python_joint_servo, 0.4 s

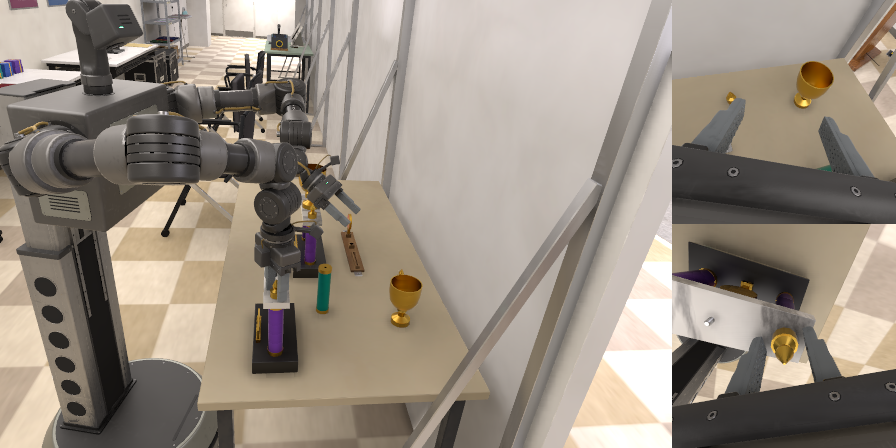R joints 110 27 -117 102 -70 14 120, 530 -216 206, -1 0 -100, 69 -73 0, 41. L joints 97 28 -105 110 -49 -49 -34, 655 121 244, 80 -19 -57, -23 -97 0, 80. Torso joints 727. Base. Camera 720 -1021 786, -8 89 -45, 99 12 7
right.servo_j([1.924, 0.466, -2.034, 1.779, -1.216, 0.253, 2.096])
right.gripper.move(0.041)
left.servo_j([1.685, 0.497, -1.835, 1.928, -0.857, -0.850, -0.599])
left.gripper.move(0.080)
torso.move(0.727)
base.move(0.000, 0.000, 0.000)

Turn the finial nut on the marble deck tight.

right.servo_j([1.980, 0.440, -2.133, 1.787, -1.124, 0.290, 1.243])
left.servo_j([1.686, 0.498, -1.834, 1.929, -0.859, -0.848, -0.598])
